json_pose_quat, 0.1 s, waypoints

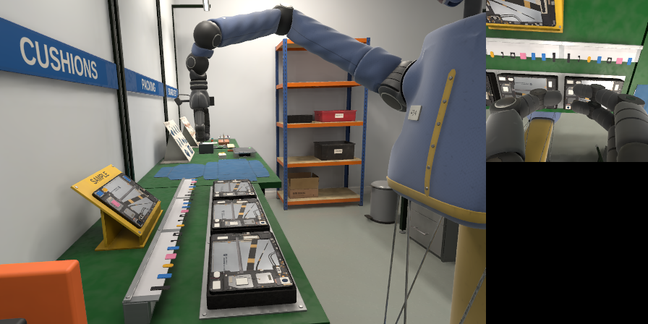R 759 -318 1040, -1 1 -100, -1 -100 -1, 16, tips 0 -20 159, 15 19 160, -15 19 160. Base. Camera 692 769 1163, -7 -98 -18, -100 7 -3
{"arm": {"position": [0.759, -0.318, 1.040], "rotation": [0.003, -1.000, 0.003, 0.004], "gripper": 0.016, "thumb": [0.000, -0.020, 0.159], "index": [0.015, 0.019, 0.160], "middle": [-0.015, 0.019, 0.160]}, "base": [0.000, 0.000, 0.000]}

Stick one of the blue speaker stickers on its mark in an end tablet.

{"arm": {"position": [0.791, -0.449, 0.952], "rotation": [0.001, -1.000, 0.009, -0.002]}}
